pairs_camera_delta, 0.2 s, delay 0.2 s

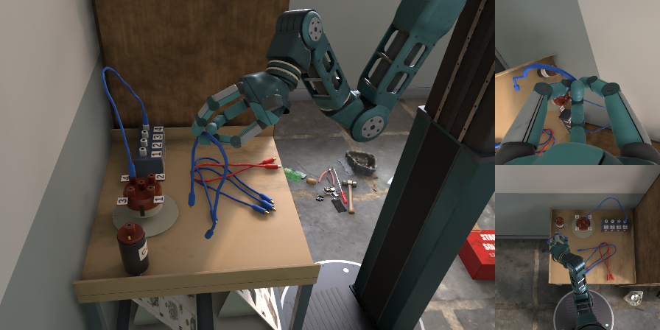R -75 -55 678, -86 51 5, -49 -84 24, 5, tips 0 -9 152, 9 5 153, 11 -7 130. Base. Camera 705, 5 -79 -62

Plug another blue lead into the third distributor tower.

position x=+0 y=+0 z=+0 grip=-5 thumb thumb_x=+0 thumb_y=+2 thumb_z=-1 index index_x=-4 index_y=-2 index_z=-2 middle middle_x=+0 middle_y=+0 middle_z=+0 | base forward=+0 left=+0 turn_left=+0.0
